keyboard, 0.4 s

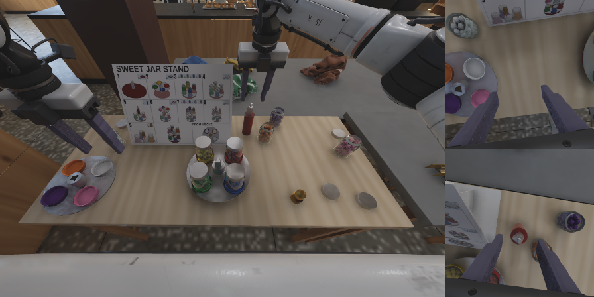R 108 313 469, 0 99 11, 100 0 0, 60. L -315 307 236, 0 100 0, 100 0 0, 76. Base. Head 0 53. Camera 496, 0 80 60, 100 0 0

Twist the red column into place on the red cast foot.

R> f19
